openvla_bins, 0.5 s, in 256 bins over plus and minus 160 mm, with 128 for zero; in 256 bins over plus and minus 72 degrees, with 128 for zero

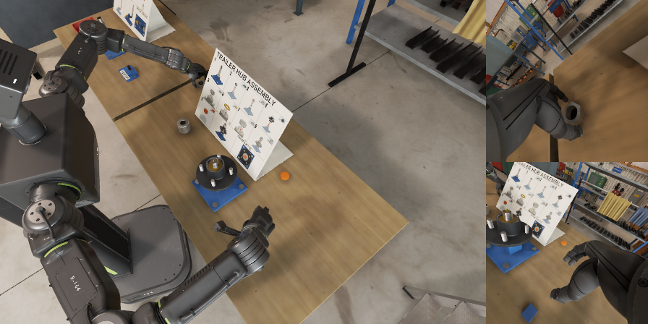R 20 168 787, -24 33 92, 62 -67 40, 55, tips 13 6 105, 20 73 105, 6 73 105, -8 34 55, -18 33 50. L -197 -371 1327, 3 54 84, -65 65 -39, 34, tips 13 -7 104, 13 -71 105, 5 -37 62, -8 -34 56, -18 -33 51. Base. Camera 936, -3 -54 -84

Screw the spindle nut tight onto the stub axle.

128 128 128 128 128 128 172 128 128 128 128 128 128 128 128 128 128 128 128 128 128 128 128 129 129 128 128 128 88 128 124 128 128 132 128 128 128 128 128 128 128 128 128 128 128 128 128
